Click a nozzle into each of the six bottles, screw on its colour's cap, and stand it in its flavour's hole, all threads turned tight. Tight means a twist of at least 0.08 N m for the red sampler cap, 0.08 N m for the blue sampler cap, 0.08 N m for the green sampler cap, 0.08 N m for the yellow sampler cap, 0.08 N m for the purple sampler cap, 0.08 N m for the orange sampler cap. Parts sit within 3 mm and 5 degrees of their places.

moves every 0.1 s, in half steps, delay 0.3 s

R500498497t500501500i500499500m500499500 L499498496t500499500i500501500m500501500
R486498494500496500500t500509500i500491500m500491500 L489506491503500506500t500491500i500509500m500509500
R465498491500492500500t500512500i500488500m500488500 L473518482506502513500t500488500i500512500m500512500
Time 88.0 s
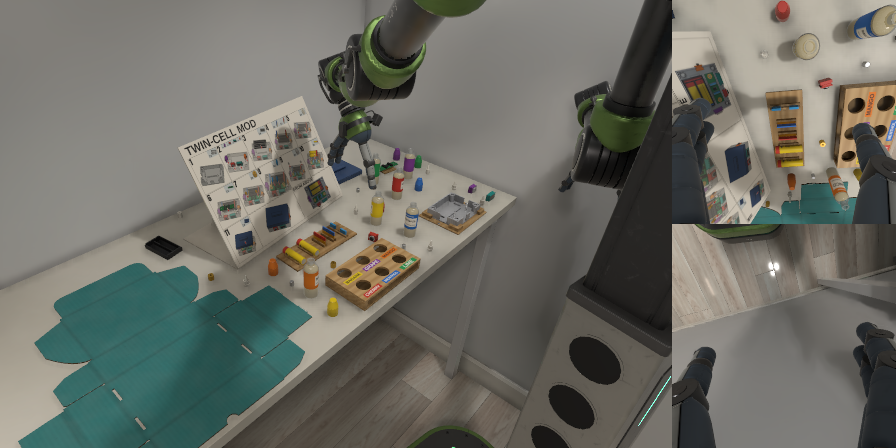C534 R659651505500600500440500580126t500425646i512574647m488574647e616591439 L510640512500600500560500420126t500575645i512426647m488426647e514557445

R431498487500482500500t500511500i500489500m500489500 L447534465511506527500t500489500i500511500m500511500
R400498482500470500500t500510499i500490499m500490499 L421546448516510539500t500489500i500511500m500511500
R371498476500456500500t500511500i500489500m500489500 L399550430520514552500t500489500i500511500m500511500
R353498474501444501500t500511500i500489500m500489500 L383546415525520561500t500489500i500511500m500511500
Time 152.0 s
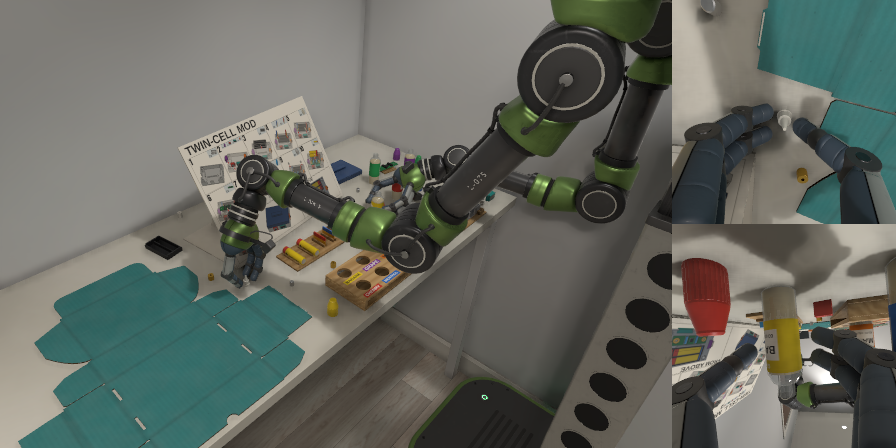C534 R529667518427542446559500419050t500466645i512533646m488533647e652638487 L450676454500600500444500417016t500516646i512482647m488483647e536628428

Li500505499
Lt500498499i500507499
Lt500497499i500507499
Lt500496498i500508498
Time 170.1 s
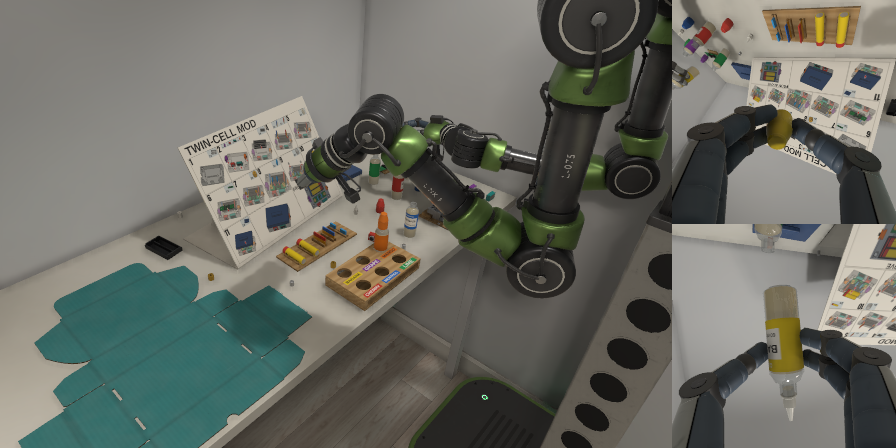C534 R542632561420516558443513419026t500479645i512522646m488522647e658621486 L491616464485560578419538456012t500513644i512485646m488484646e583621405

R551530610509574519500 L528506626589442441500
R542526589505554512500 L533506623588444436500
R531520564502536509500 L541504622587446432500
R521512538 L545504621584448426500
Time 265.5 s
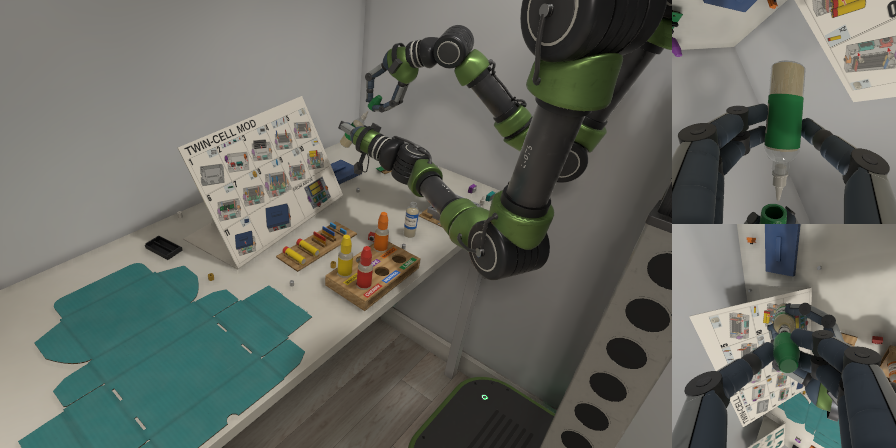C534 R523607541453586520571550450012t500485644i512515646m488513646e627618497 L512627545476517596411456485025t500522645i512479646m488480646e572621413

R474536504
R474540507496500493500
R481534506
R487526504
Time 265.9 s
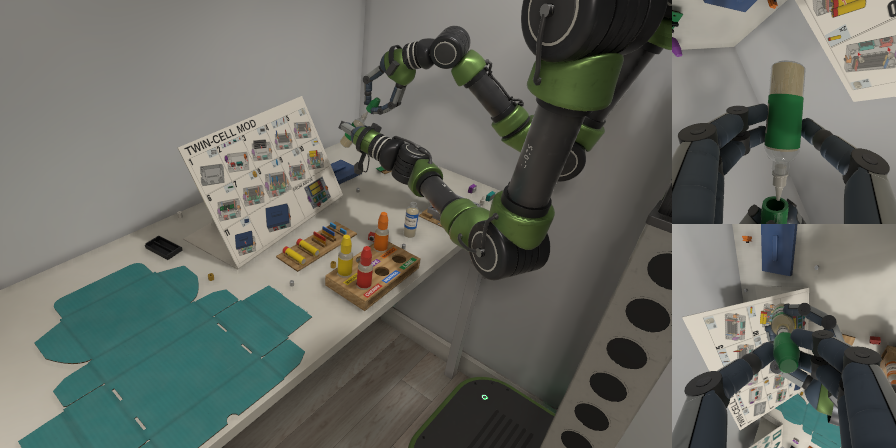C534 R521609542456588518572547449012t500485644i512515646m488513646e626618497 L512627545476517596411456485025t500522645i512479646m488480646e572621413

R491518502
R494512503499504501500 L503498497501498499500
R497508503491518505500 L504498499506490497500
R499504501481538509500 L503500500512478495500
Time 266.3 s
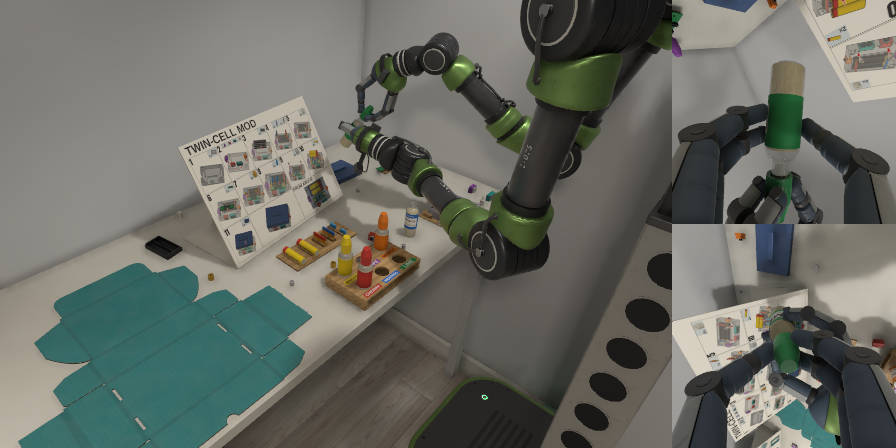C534 R518614543458589517574544449012t500485644i512515646m488513646e624617498 L512627545476517596411456485025t500522645i512479646m488480646e572621413

R503502500465564515500 L504498502522462491500
R503502500454586520500 L507498502527448489500
R504502502442608525500 L510500502535436485500
R504502502436622528500 L510500502536430483500
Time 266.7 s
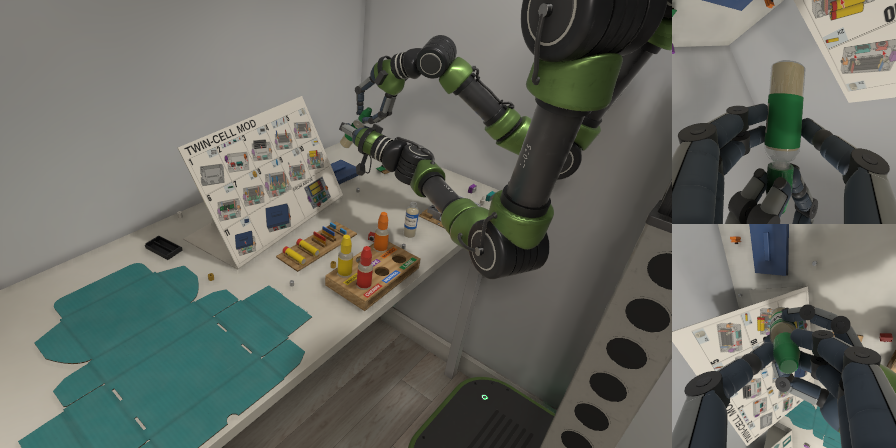C534 R517616543458589516566543439012t500485644i512515646m488513646e623617498 L512627545470514594412458478025t500521645i512479646m488480646e572621414

R504502502433630531500 L510500505541424482500
R504500502433632531500 L510498505541424482500
R503500500436624528500 L510498505538428482500
R503498500444612524500 L510496505533434483500
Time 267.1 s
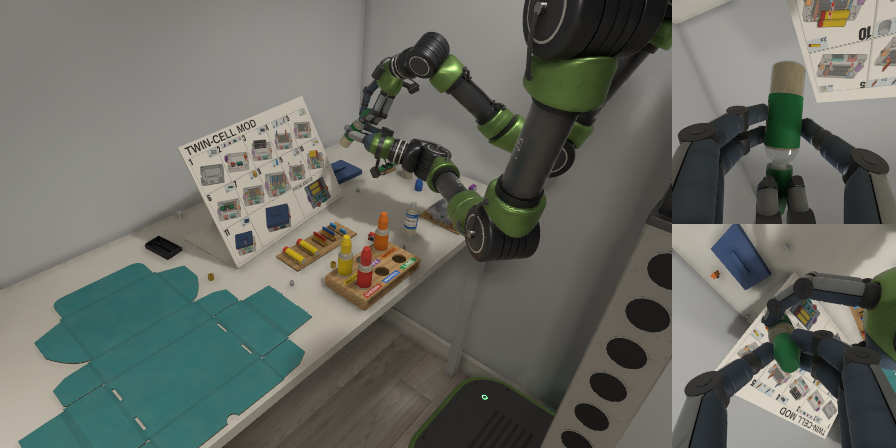C534 R518616543454588514518524405012t500485644i512514646m488513646e619616498 L512628545442502581422472445025t500521645i512479646m488480646e571620423

R503498500452590519500 L508496503526446487500
R504498499464568514500 L506494500520458490500
R501500499478542509500 L504496499512474495500
L503496497
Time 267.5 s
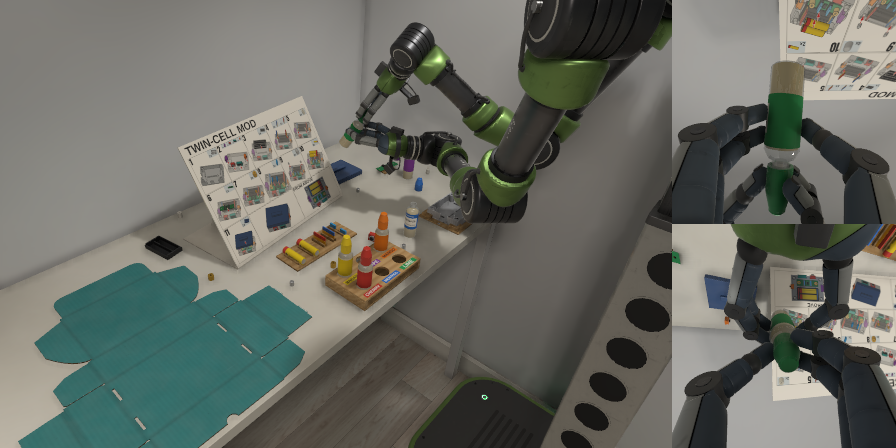C534 R518616544451585516455490412012t500485644i512514646m488513646e610612499 L512628545416495554446492416025t500521645i512479646m488480646e572615443

R500500497496510501500t500516494m500484493
hold
hold
hold
